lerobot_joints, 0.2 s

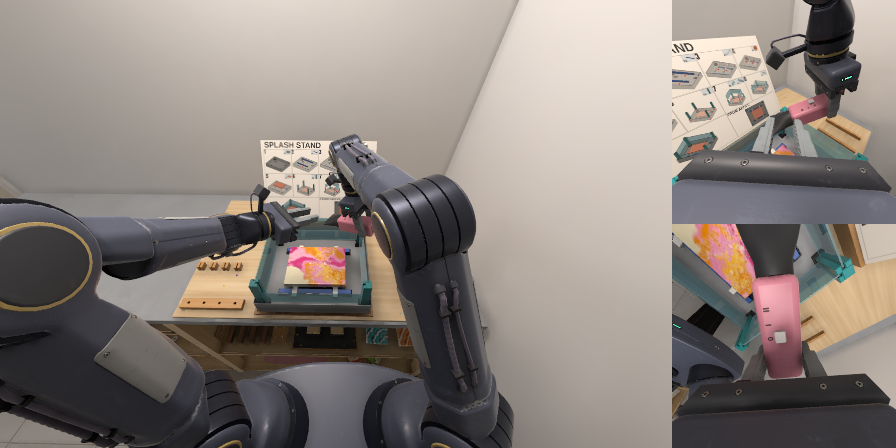R joints -49 49 -42 70 -2 90 -40, 483 -88 253, -19 -28 -94, 82 -58 1, 44. L joints -46 17 -52 123 97 46 -133, 487 71 299, 59 -73 -34, -77 -63 0, 26. Torso joints 576. Base. Head 0 47. Camera 53 1 730, 68 0 -73, 0 -100 0
{"right_j1.pos": -48.9, "right_j2.pos": 49.3, "right_j3.pos": -41.9, "right_j4.pos": 70.0, "right_j5.pos": -1.6, "right_j6.pos": 90.4, "right_j7.pos": -39.6, "right_grip.pos": 40, "left_j1.pos": -46.4, "left_j2.pos": 17.4, "left_j3.pos": -51.5, "left_j4.pos": 122.5, "left_j5.pos": 96.6, "left_j6.pos": 46.5, "left_j7.pos": -133.3, "left_grip.pos": 24, "t1.pos": 576.4, "forward.pos": 0.0, "left.pos": 0.0, "turn_left.pos": 0.0, "pan.pos": 0.0, "tilt.pos": 47.0}

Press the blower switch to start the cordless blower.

{"right_j1.pos": -49.9, "right_j2.pos": 49.6, "right_j3.pos": -39.9, "right_j4.pos": 69.4, "right_j5.pos": -5.0, "right_j6.pos": 90.0, "right_j7.pos": -45.7, "right_grip.pos": 31, "left_j1.pos": -46.4, "left_j2.pos": 17.4, "left_j3.pos": -51.5, "left_j4.pos": 122.6, "left_j5.pos": 96.6, "left_j6.pos": 46.5, "left_j7.pos": -133.3, "left_grip.pos": 24, "t1.pos": 576.5, "forward.pos": -0.1, "left.pos": 0.0, "turn_left.pos": 0.0, "pan.pos": -0.1, "tilt.pos": 47.0}
